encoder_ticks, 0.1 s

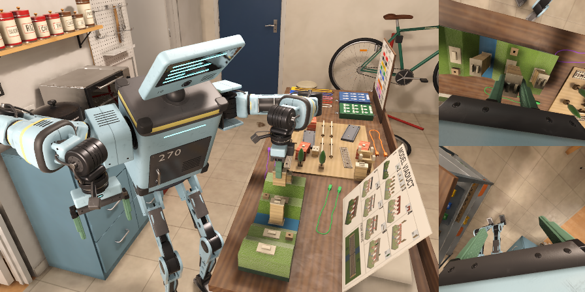R joints 8 122 26 116 119 -81 36, 411 -370 215, 0 0 -100, 0 -100 0, 110. L joints 120 49 -79 118 98 -102 -72, 437 215 163, 1 2 -100, -62 78 1, 29. Torso joints 405. Base. Camera 1127 -441 788, -75 45 -48, 54 84 -5
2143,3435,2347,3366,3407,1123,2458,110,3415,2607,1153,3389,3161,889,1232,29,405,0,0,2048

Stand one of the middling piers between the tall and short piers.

2141,3434,2346,3366,3406,1124,2457,110,3386,2611,1116,3402,3118,936,1235,0,406,0,0,2048
